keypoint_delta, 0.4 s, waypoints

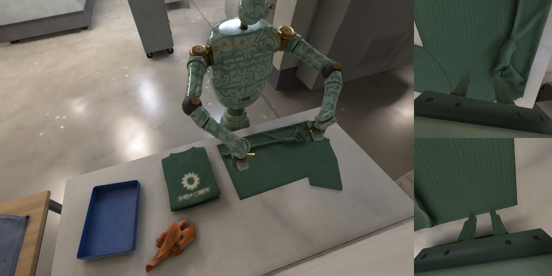R 107 955 496, 3 100 -8, 30 -8 -95, 30. L 509 929 665, -5 99 13, -4 -13 99, 46. Base. Camera 1853, -6 79 61, 100 7 0

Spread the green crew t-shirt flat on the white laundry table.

R501497497500501496500500496 L500500500 B500500500
